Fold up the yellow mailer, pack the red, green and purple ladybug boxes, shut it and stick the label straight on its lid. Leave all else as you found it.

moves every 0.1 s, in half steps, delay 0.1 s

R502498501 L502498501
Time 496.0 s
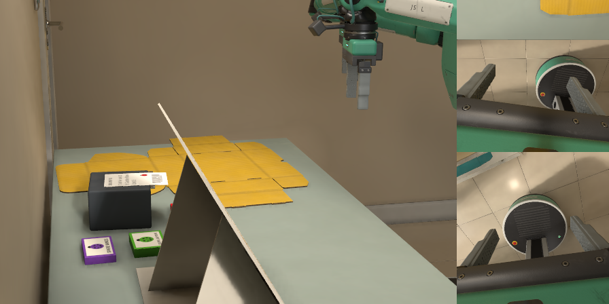C515 R583583748500600500498500600110e578542841 L567576632500600500498500600110e644535581

B504502503
B513507509
B525513518
R497502498 B536520526
B545525532
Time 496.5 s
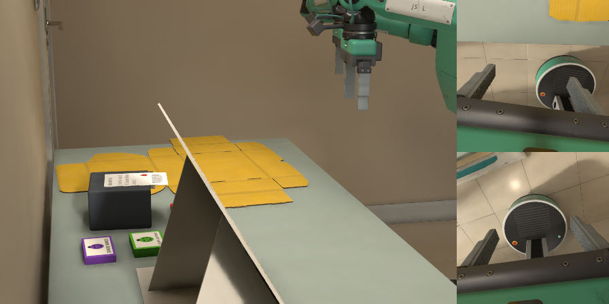C515 R571583735500600500491500600110e564542830 L562576618500600500492500600110e642535574

L501500498 B551528536
B552529538
B551529537
B547527534
B541522529
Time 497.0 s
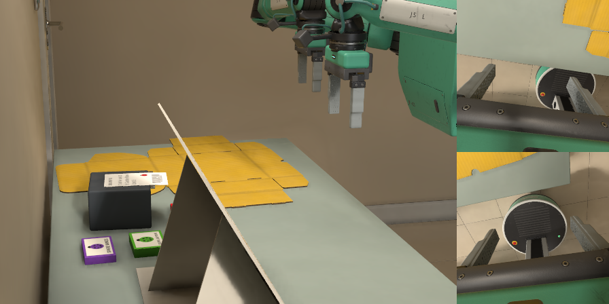C515 R548583705500600500479500598110e527542795 L554576588500600500480500598110e639536552

B530516522
B518510514
hold
hold
hold
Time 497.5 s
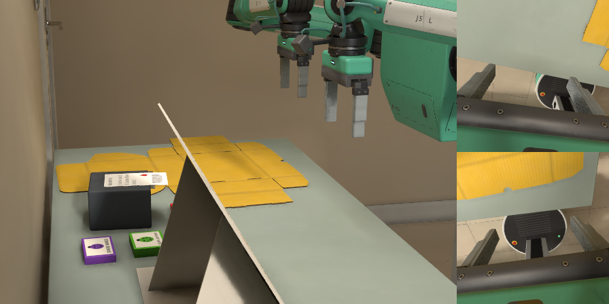C515 R542583695500600500475500597110e516542783 L553575578500600500476500597110e639535545

hold
hold
hold
hold
hold
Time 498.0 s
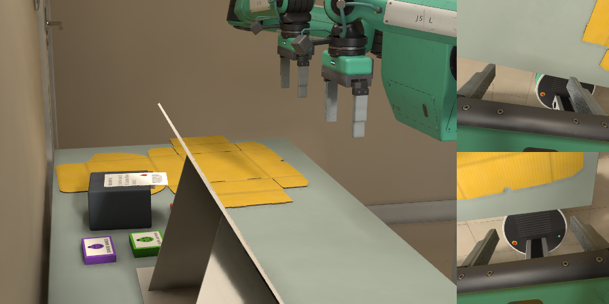C515 R541583694500600500475500597110e516542783 L553576577501600500476500597110e639535545

hold
hold
R495500504499484502460 L488502533
R490500507496464502460 L472506567
R482502511493448502460 L459510599
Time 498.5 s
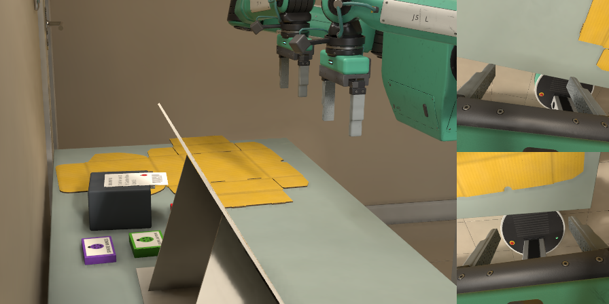C515 R540583695500600499463501593083e516543784 L550577584501600500476500597110e634533546

R476502512492438504460 L451512616e412456527
R476502512492434504460 L449514622e402452537
R479502512494432505460 L449512624500498503500e398458543
R477500510494432505471 L449514624e394466551
R477502510492432504500 L449514624e389472562
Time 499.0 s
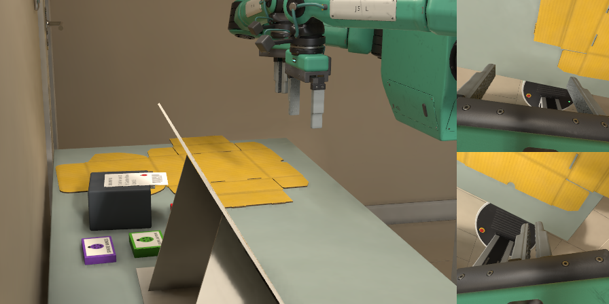C515 R533584697499600491413504549000e517549791 L535582619500600500475500597110e608522556

R477502510492432504500 L448514623e392476567
R479502512492432504500 L450514620e398480573
R479502512494432505500 L458510603e414486568
R480502510494434505500 L469508579e435494556
R484500508494444505500 L482504544502498501500
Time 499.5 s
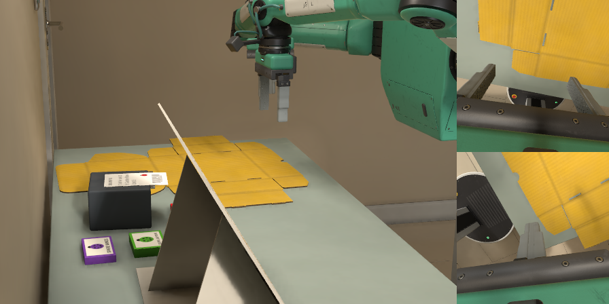C515 R527585700503599485401502489000e518555797 L524585645500600500474501597110e584517574

R490500507495456504500
R496498502496476502500
hold
R500500500500498500500
hold
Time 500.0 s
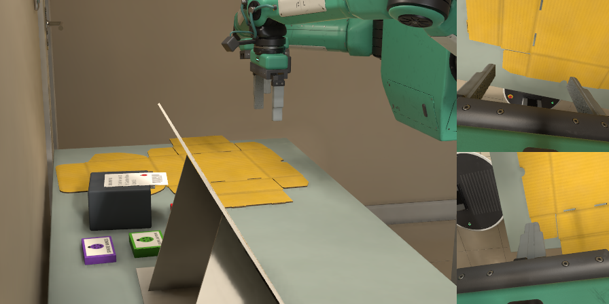C515 R525585700505598483403500474000e519558799 L523585646500600500474500596110e583517575

hold
R503498500
hold
R504496501 L504496501
R506496499
hold
R503498500
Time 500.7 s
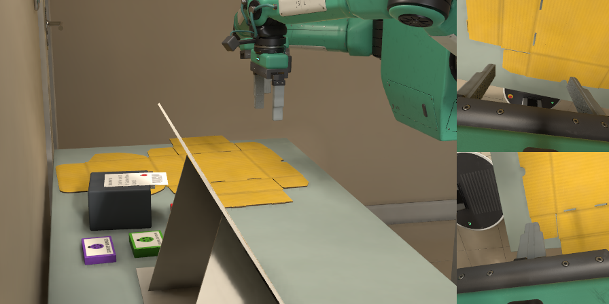C515 R526585700505598483404500474000e519557799 L523585646500600500474500596110e583517575

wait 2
R516520485 L475514514
R532544467 L445534526500500497500
R542570454 L421560539499500494500
R546588449502502501500e487538450 L413580543502500494500e418550569
R542602454e491548456 L420600540e426558565
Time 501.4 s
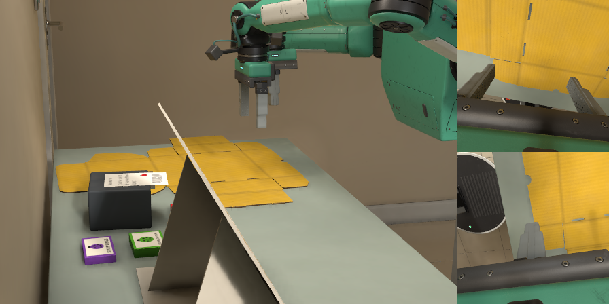C515 R532596693505598483403500474000e516564790 L510594652503600500474501597110e569524586

R535604464e497556468 L437608530501502498500
R524590478 L463596520
R512566491 L486574509
R504538498 L496548502
R503520500 L502532501
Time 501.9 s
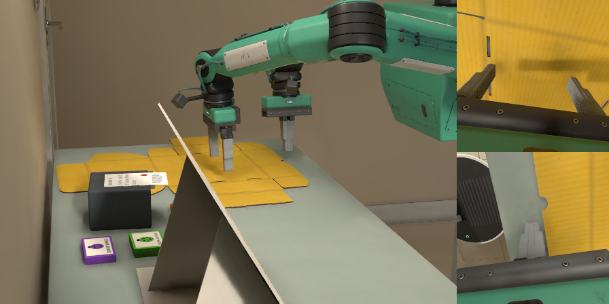C515 R539620686505599484403500474000e517575786 L499619658506600501475500597110e559537594

R502512501 L502524501
R502512501 L503528500
R502514501 L503530500
hold
hold
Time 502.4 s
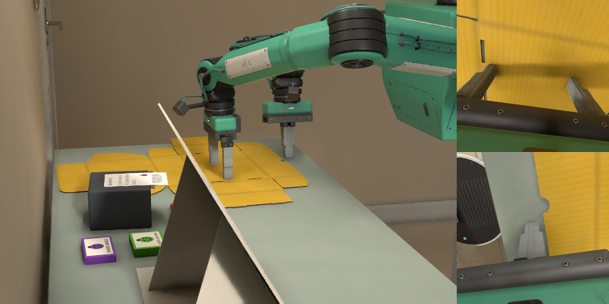C515 R539621686503599483403499475000e517576786 L498620658503600501475500597110e559538594

R500508500
R498498499
R496494499
R491496498
R487500498
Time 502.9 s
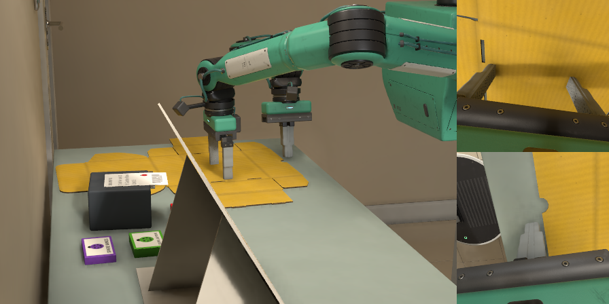C515 R538620686504599484403500474000e517575786 L498620658503600501475500597110e559538594

R485500496
R490500497
R494500498
R496502499
hold
hold
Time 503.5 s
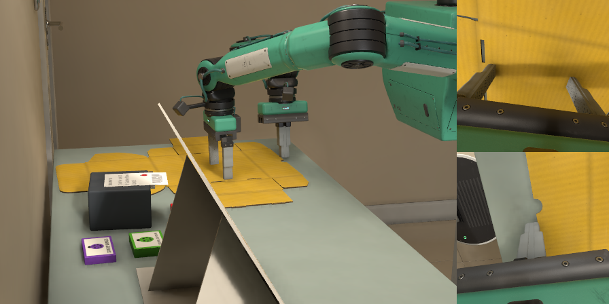C515 R536620685505599484403500474000e517576786 L498620658503600501475500597110e559538594

R494502498
R491500498
R490500497
R490502497499500502500
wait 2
R497500498
R494498498
R492492497
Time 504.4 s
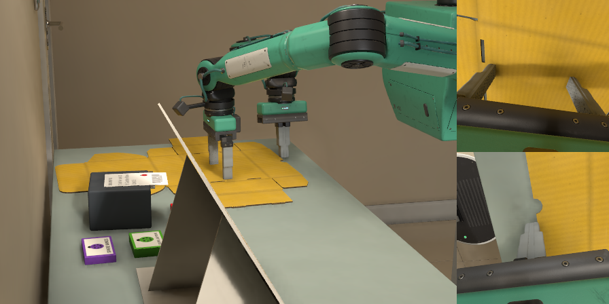C515 R536620686505599484403501474000e517576786 L498620658503600501474500597109e559538594

R492484497
R491474496
R486468495
R482466494
R479464492
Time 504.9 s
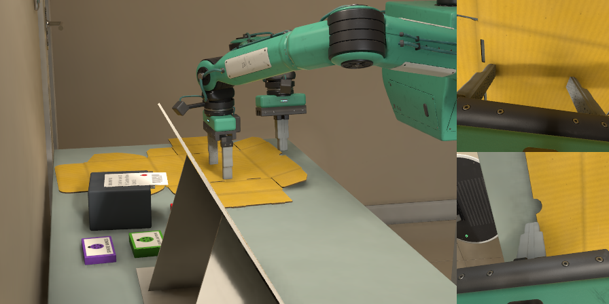C515 R535615685505599484403501474000e516572785 L498620658503600501474500597109e559538594

R473462490
R470466490
R477482490
R486494495
hold
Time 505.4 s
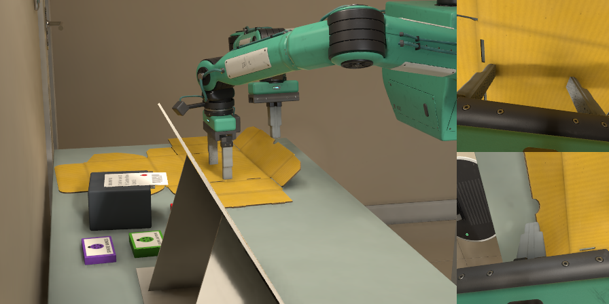C515 R530608684505599484403501474000e515569784 L498620658503600501474500597109e559538594

hold
R518518503
R538536509
R535550506
R521550506499500504500
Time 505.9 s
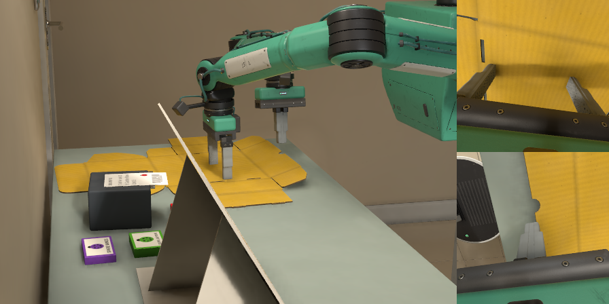C515 R537616685504599483403500474000e516573785 L498620658503600501474500597109e559538594

R498524509495502516500
R480494513492506531500
R474474508490508540500
R476468499490508540500
R468466499488516536500
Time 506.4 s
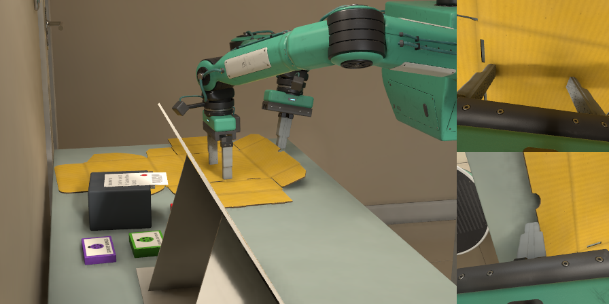C515 R533614687477595477406473480000e516571788 L498620658503600501474500597109e559538594

R460468503484526531500
R453476512477546518500e506500519
R451480518468566503500e510516527
R449484522462578491500e513528530
R448486523458584483500e514534531
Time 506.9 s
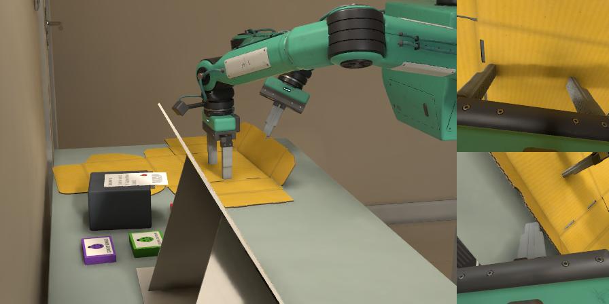C515 R522607689456585472412464531000e518573792 L498620658503600501473500596109e559538594

R444488521454586478500e517538528
R444492515454584478500e516540522
R444500508454584478500e514544511
R447510500457578480500e512544501
R449518494465560486500
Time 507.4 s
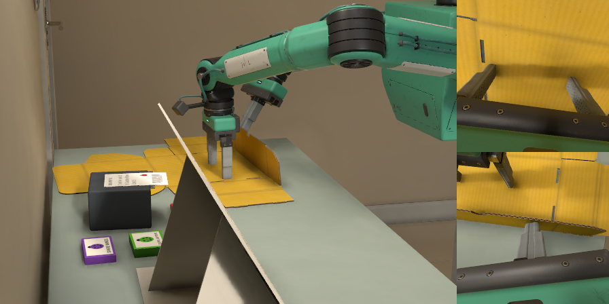C515 R508606692451583471462510592000e522583797 L498620658503600501473500596109e559538594

R452522491478540493500
R459530492488520499500
R466534492
R478536496499502502500
R488538499
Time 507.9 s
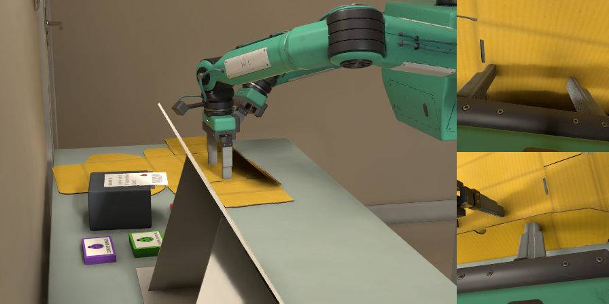C515 R500611690447580470474518595000e524589796 L498620658502600501473500596109e559538595

R492540501
R494544501
hold
R499540502
hold
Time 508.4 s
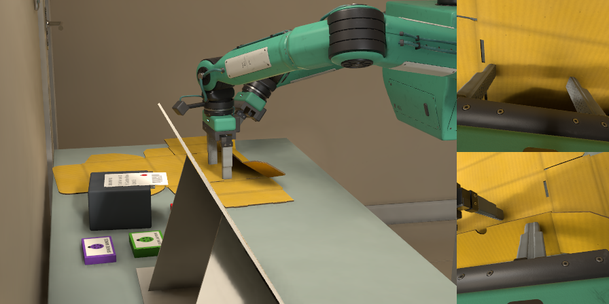C515 R499613690446578470474519595000e524591797 L498620658502600501473500596109e559538595

hold
hold
hold
hold
hold
